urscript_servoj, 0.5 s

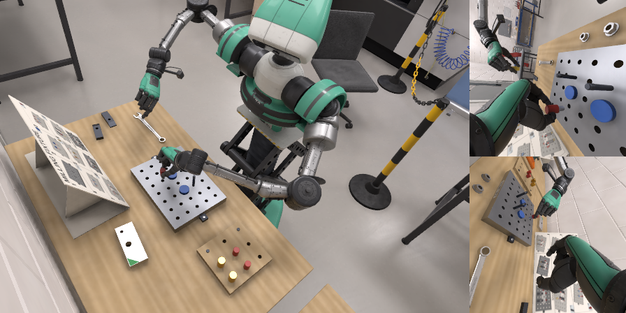R joints 57 101 -60 133 99 -21 -49, 444 -264 159, 57 -3 -82, 36 90 22, 32, tips 15 14 124, 15 79 125, 6 44 74, -10 40 67, -22 39 60. L joints 68 35 -67 96 95 -56 -81, 506 -26 93, 46 -28 -84, 49 87 -2, 7, tips 15 -30 124, 16 -60 126, 7 -45 62, -10 -42 56, -22 -42 51. Torso joints 273. Base. Camera 850 564 970, -51 -43 -75, -75 64 14
servoj([0.9980, 1.7682, -1.0504, 2.3217, 1.7355, -0.3732, -0.8588]) # right
rq_move(169) # right
set_thumb([0.015, 0.014, 0.124]) # right
set_index([0.015, 0.079, 0.125]) # right
set_middle([0.006, 0.044, 0.074]) # right
set_ring([-0.010, 0.040, 0.067]) # right
set_little([-0.022, 0.039, 0.060]) # right
servoj([1.1901, 0.6107, -1.1709, 1.6791, 1.6545, -0.9793, -1.4216]) # left
rq_move(236) # left
set_thumb([0.015, -0.030, 0.124]) # left
set_index([0.016, -0.060, 0.126]) # left
set_middle([0.007, -0.045, 0.062]) # left
set_ring([-0.010, -0.042, 0.056]) # left
set_little([-0.022, -0.042, 0.051]) # left
set_torso([0.273])
set_base([0.000, 0.000, 0.0000])

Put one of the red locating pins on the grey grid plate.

servoj([0.9981, 1.7682, -1.0516, 2.3213, 1.7383, -0.3721, -0.8619]) # right
set_middle([0.006, 0.044, 0.075]) # right
set_little([-0.021, 0.039, 0.060]) # right
servoj([1.1633, 0.5933, -1.1818, 1.6591, 1.6354, -0.9524, -1.4401]) # left
rq_move(255) # left
set_thumb([0.016, -0.042, 0.121]) # left
set_index([0.018, -0.048, 0.122]) # left
set_little([-0.021, -0.041, 0.051]) # left
set_base([0.000, 0.000, 0.0001])
